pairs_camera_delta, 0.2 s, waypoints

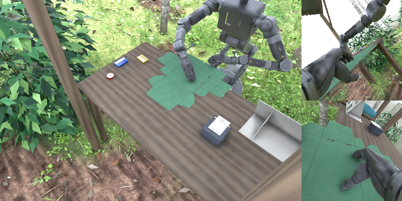R 284 -195 1559, 17 61 77, 39 68 -62, 96, tips 15 -14 122, 21 106 124, 5 106 125, -13 107 122, -28 103 103. L 470 -288 1637, -76 41 51, 65 50 58, 52, tips 15 -14 124, 21 -81 125, 4 -81 125, -12 -81 122, -28 -83 109. Base. Camera 1898, -1 -64 -77

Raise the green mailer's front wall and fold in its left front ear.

R: position x=+1 y=+7 z=+11 rotation rx=+0.8 ry=+0.0 rz=-0.1 thumb thumb_x=+0 thumb_y=+3 thumb_z=+1 index index_x=+0 index_y=+0 index_z=+1 middle middle_x=-1 middle_y=+0 middle_z=+1 ring ring_x=+0 ring_y=-1 ring_z=+0 little little_x=+0 little_y=+1 little_z=+0 | L: position x=-1 y=+0 z=-1 grip=-1 thumb thumb_x=+0 thumb_y=+0 thumb_z=+0 index index_x=+0 index_y=+1 index_z=+0 middle middle_x=+0 middle_y=-1 middle_z=+0 ring ring_x=+0 ring_y=+1 ring_z=+0 little little_x=+0 little_y=+0 little_z=+0 | base forward=+0 left=+0 turn_left=+0.0
